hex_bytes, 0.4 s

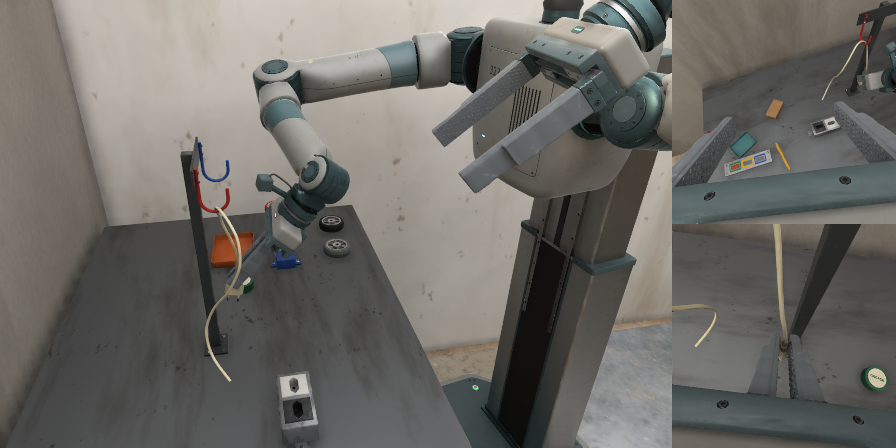R -193 544 786, -66 74 -9, -13 0 99, 12. L 128 183 492, -75 66 -3, -1 3 100, 128. Camera 1528, 0 48 88, 100 0 0

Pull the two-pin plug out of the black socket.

7457A18E4800800800FFF800800800800800800000
